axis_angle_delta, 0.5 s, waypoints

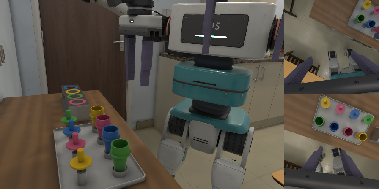R 377 -131 229, -1 0 -100, -38 -93 1, 60. L 355 112 327, 0 0 -100, 0 -100 0, 128. Base. Camera 848 163 367, -82 -48 -32, -52 85 5

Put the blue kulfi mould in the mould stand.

right position: 7.7 -3.5 -10.2; rotation: 0.02 -0.02 -1.00 20.8
left position: 0.0 0.0 0.0
base: 0.0 0.0 0.0
